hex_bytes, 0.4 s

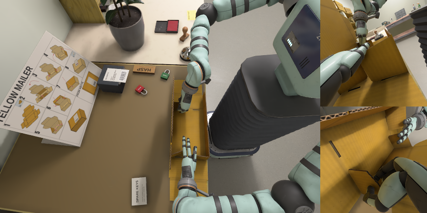R 37 641 308, -40 88 23, -10 21 -97, 0, tips 15 28 89, 17 40 90, 5 38 52. L 83 673 87, 29 85 44, 23 39 -89, 24, tips 45 -88 62, 22 -120 82, 7 -131 83. Base. Camera 680, -6 90 44, 100 7 0

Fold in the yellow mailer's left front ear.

800800800800800800FF37F97F18127FA80E8138008008007FA7DA825800800800B0C80E80D80B8008008007DE80B811800800800
